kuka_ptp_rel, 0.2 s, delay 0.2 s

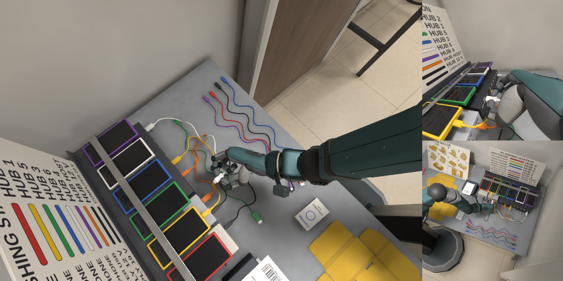R joints -43 61 105 -47 65, 502 463 156, 4 79 -61, 100 -6 0, 1, tips 17 35 106, 19 58 109, 7 45 62. Torso joints 814. Base. Camera 433 504 719, 27 -16 -95, -63 -77 -5

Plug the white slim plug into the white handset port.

PTP_REL {A1 1.71, A2 2.48, A3 -8.04, A4 5.61, A5 -0.60}
GRIP(0.4)
SET_thumb({thumb_x 0.0, thumb_y 1.0, thumb_z -1.0})
SET_middle({middle_x 0.0, middle_y 0.0, middle_z 1.1})
